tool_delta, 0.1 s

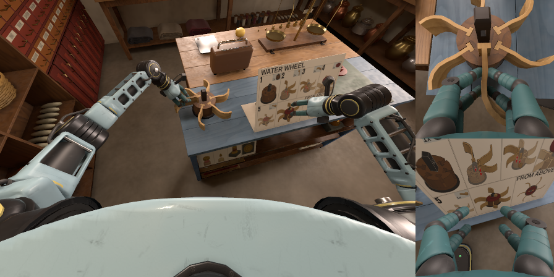R 382 442 365, 0 82 57, 100 0 0, 51, tips 18 -33 131, 19 34 131, -19 34 131, -19 -34 131. L -112 527 491, 47 87 16, 27 2 -96, 2, tips 19 10 130, 19 -8 131, -19 -9 130, -19 9 130. Base. Camera 632, 0 89 46, 100 0 0

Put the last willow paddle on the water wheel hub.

R500500500500500500501t500500500i500500500m500500500r500500500 L496500507500500500498t500482491i500534476m500533477r500467477
